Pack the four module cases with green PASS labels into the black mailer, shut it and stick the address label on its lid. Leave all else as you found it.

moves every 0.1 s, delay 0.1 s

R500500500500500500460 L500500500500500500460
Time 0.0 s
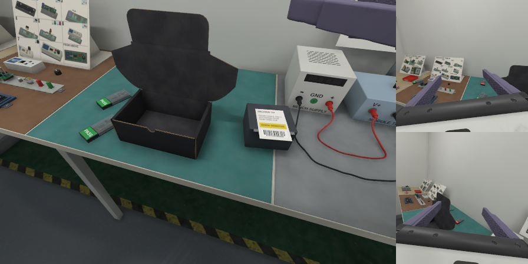C545 R540511328453507588588496547128e607573265 L380519330501507600599485500128e379587242 E506546

R503502501498499500460 L501503504499502501460
R508506504496497500460 L503509511498505502460
R514512508492494499500 L505516519497509503500
R520518511488492498500 L506522527495512504460
R525521513486492497460 L508526532494514506467
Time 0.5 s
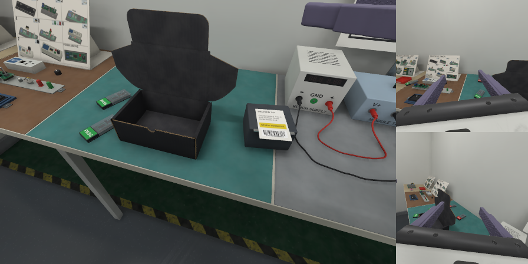C545 R545515330447515584585500553099e608573263 L381525337511511599599488490090e379587242 E506546

R528523514485493496480 L508527533494514507500
R531525515485496495500 L508529533493514507500
R535528517485499493500 L508531533493514507500
R538531518486503492500e508486499 L508531533493513507500
R539531517487506492500 L509532533492513508500
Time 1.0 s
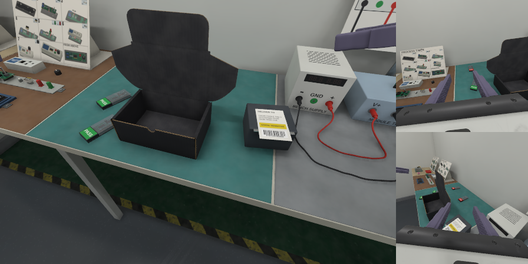C545 R562529339444543571580509559068e615567259 L386541355535527590593498464068e374580245 E506546

R538532516487508491500 L511534532491512508500
R537533515488510491500 L512535530491511509500
R535535513490512492500 L515536528491511509500e494476525
R533536510491513493500 L519536526490510509500e500481530
R529539506491514493500 L524535524489509509500e506485534
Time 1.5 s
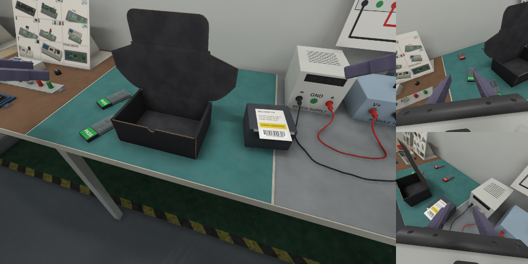C545 R583548347464565566591507542068e618562257 L393561372548548573582504443068e369566256 E506546

R526542502492514493500 L528533522488508509500e514492538
R524542499493514494500 L531531520488507509500
R525541499493513495500 L532529519487507508500
R523533500494510496500 L526523516489505507500
R519522503496507498500 L518516512492503506500
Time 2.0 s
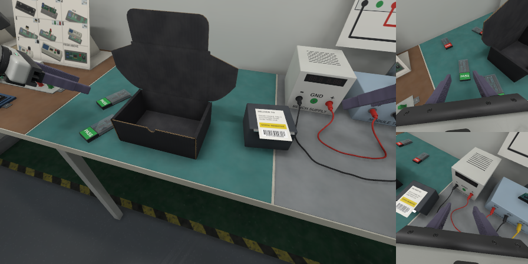C545 R597570347488578562599501517068e621565250 L409578384549571551572501430068e377562278 E506546

R512511503499504499500 L509509506495501503500
L503503502
hold
L500500500
R500500500
L503505503
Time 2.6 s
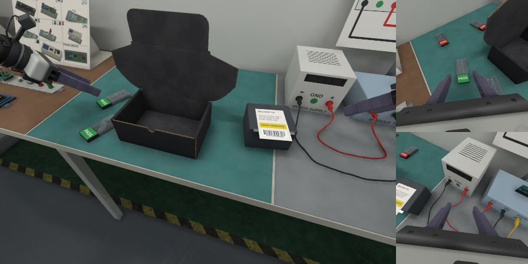C545 R602575348493579561599500512068e621566249 L413582386546576546571500429068e383560285 E506546

L508513508
L512520512
L514523514
L514521513
L511517512
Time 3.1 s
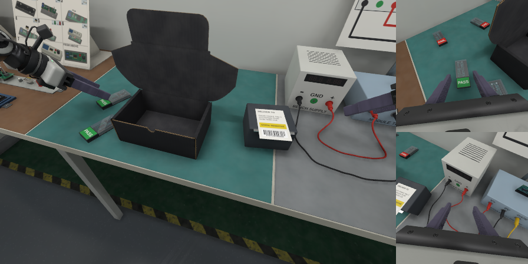C545 R602575348493579561599500512068e621566249 L417590391547576546571500429068e387562288 E506546

L509515509
L508514508
L505509506
hold
L500500500
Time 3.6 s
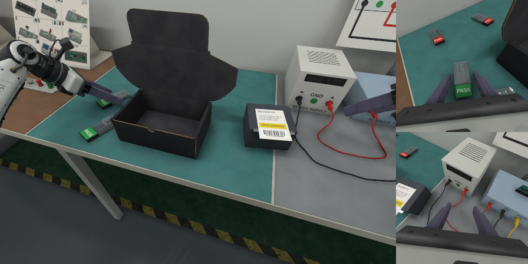C545 R602575348493579561599500512068e621566249 L422598396547575546571500429068e392564291 E506546

L500500500500500500466
hold
hold
hold
hold
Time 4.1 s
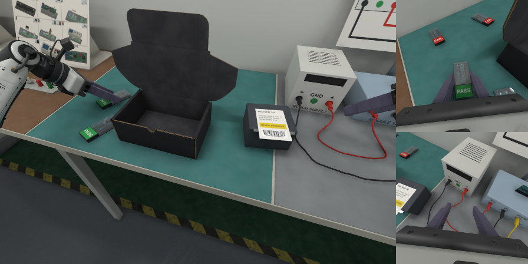C545 R602575348493579561599500512068e621566249 L422598396547576546571500429047e392564292 E506546

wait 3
L498489497
L495477495
L492466493
L492460489500499500500
L491460480499495500500e484493488
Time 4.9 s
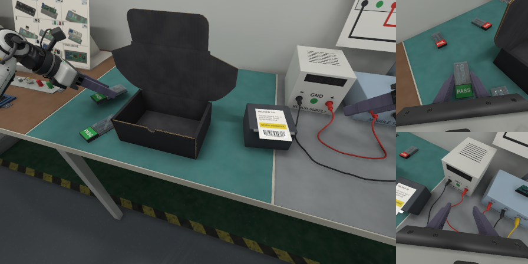C545 R602575348493579561599500512068e621566249 L420589394546575546571500429047e389561291 E506546

Re498502503 L492466470498490500500e479499480
L499477461498487500500e475503472
L510485455498487500500
L522488456498489500500
L531489462498490500500
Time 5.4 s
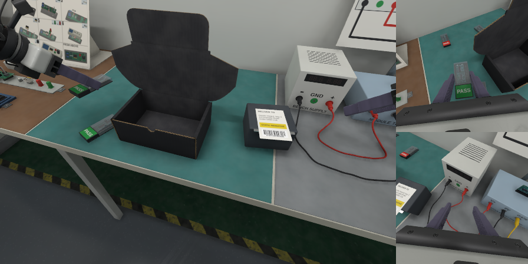C545 R602575348492579561599500512068e620567249 L419572376536577553583500445047e377560279 E506546

L538491470498490500500
L544491476499491500500
L548491482500492499500
L549493487501493499500
L550497492501494500500e533507531
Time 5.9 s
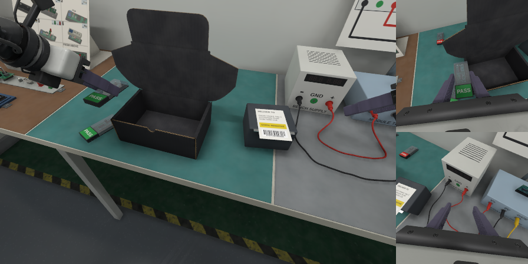C545 R602575348493579561599500512068e620567249 L441567360525577558592499461047e379560281 E506546

L548501495501495500500e535508529
L537506498502497499500
L523509499502498499500
L510506500
hold
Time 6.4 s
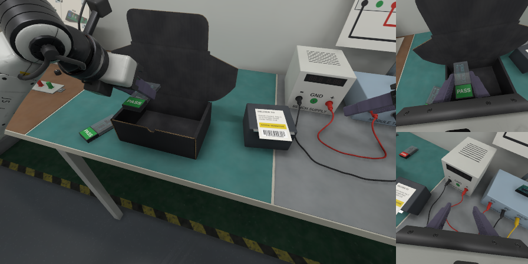C545 R602575348493579561599500512068e620567249 L462568357520575563595500470047e394564293 E506546

L500501500
hold
L500501500
L500509501
L501519502
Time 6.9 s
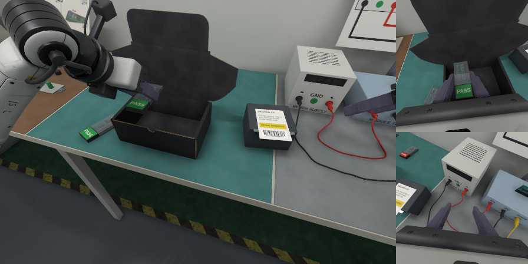C545 R602575348493579561599500512068e620567249 L463569358520575563595500470047e395564293 E506546

L501529503
L501535504
L501536505
L502534504
L502528504
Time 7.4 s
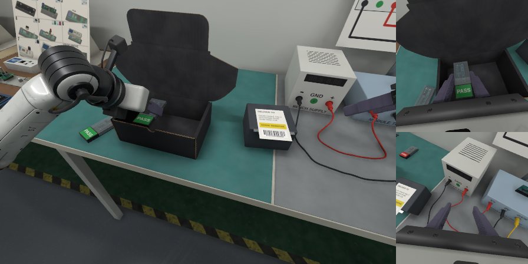C545 R602575348493579561599500512068e620567249 L464585360520575562595500470047e392571287 E506546

L501521504
L501516503
L501512503500500500517
L501507502
hold
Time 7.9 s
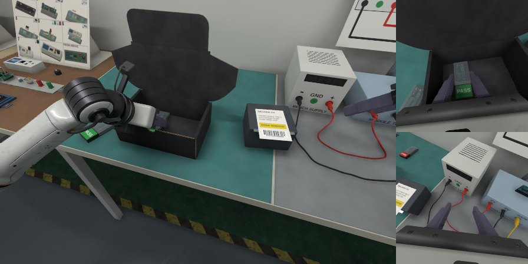C545 R602575348493579561599500512068e620567249 L465597362520575563595500470047e392576284 E506546

hold
hold
hold
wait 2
L499490497
L498478493
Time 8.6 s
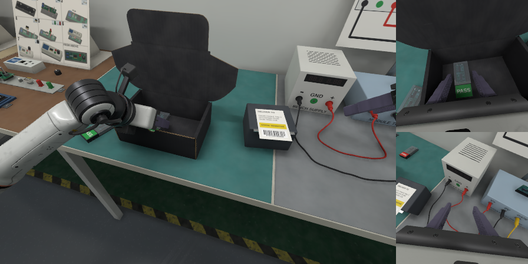C545 R602575348493579561599500512068e620567249 L465597362520575563595500470064e392576284 E506546

L496465489
L495457486
L495453485
L494454484499500500504
L490458484496501498500e492472509
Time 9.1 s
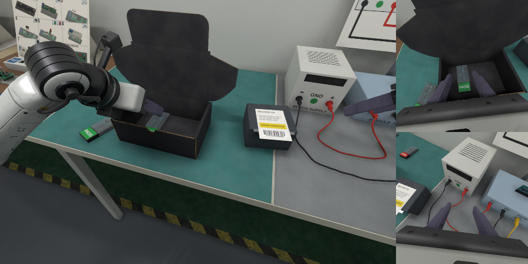C545 R602575348493579561599500512068e620567249 L462577355520575563595500470064e391568288 E506546

L484465485493502495500e477467498
L470482489492505493500e462474476
L458498493492508493500
L453508495494510495500
L453513496497511498500
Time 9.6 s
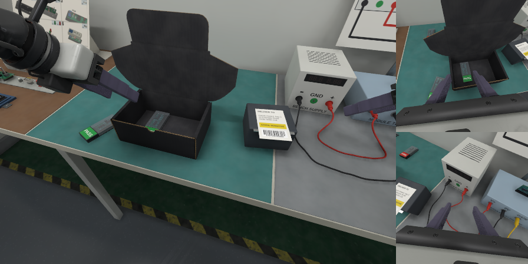C545 R602575348492579561599500512068e620567249 L449564348531579552592488463068e377555281 E506546

L453516497500512502500
L453518497502512504500
L454521500504512506500
L459523503504512508500
L473522504503510508500
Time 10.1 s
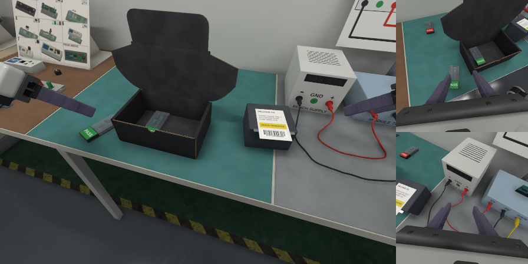C545 R602575348492579561599500512068e620567249 L423573347540580544582491443068e362545256 E506546

L487518505503507506500
L495511504
hold
hold
hold
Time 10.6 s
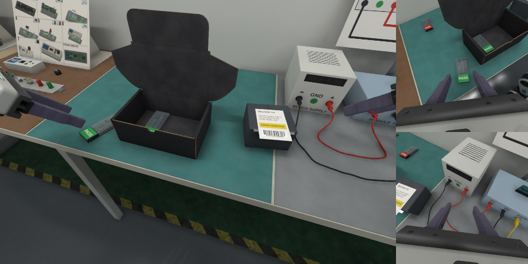C545 R602575348493579561599500512068e620567249 L415581349538582543575500434068e361543253 E506546

L504509505
L509518510
L512523514
L513525515
L511523513
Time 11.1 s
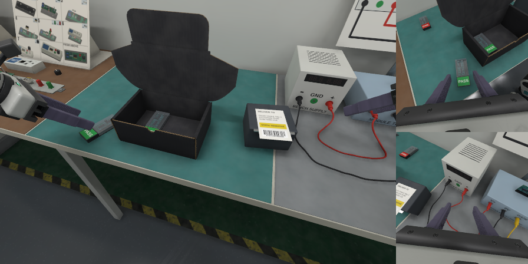C545 R602575348493579561599500512068e620567249 L419587353538582543575500434068e364551257 E506546

L509518510
L507515508
L506513507
L503507504
L501502501
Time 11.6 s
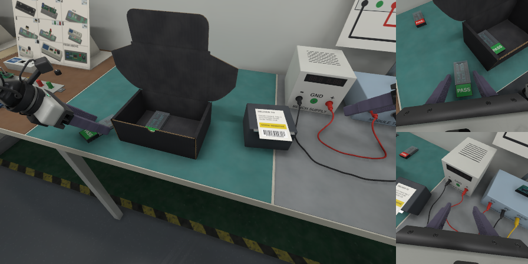C545 R602575348493579561599500512068e620567249 L424597359538582543576500434068e368560263 E506546

hold
L500500500500500500466
hold
hold
hold
hold
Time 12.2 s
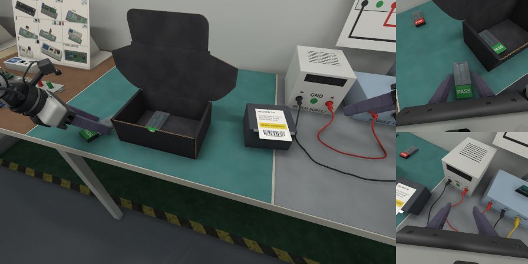C545 R602575348493579561599500512068e620567249 L424598359538582543576500435049e368560263 E506546

hold
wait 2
L498490498
L496478495
L495466493
L495458492
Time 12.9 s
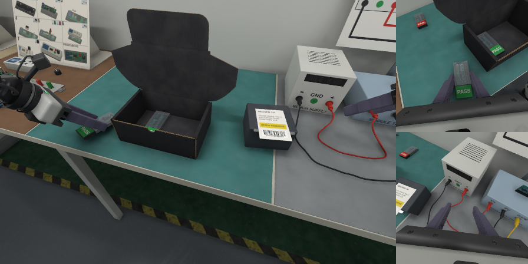C545 R602575348493579561599500512068e620567249 L423593358538582544576500435047e367558262 E506546

L502455492499497499500
L513457493499494497500
L529467495499492497500
L542479496498491497500
L549487497499491497500
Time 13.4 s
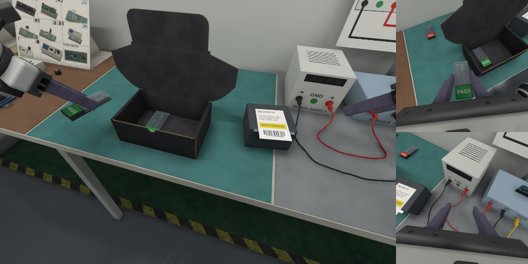C545 R602575348493579561599500512068e620567249 L428571354536581546581497441047e368553268 E506546

L551491497500492498500
L551494497500492499500
L551496497499492499500e537507538
L551497497499492500500
L550498498500492501500e540494535
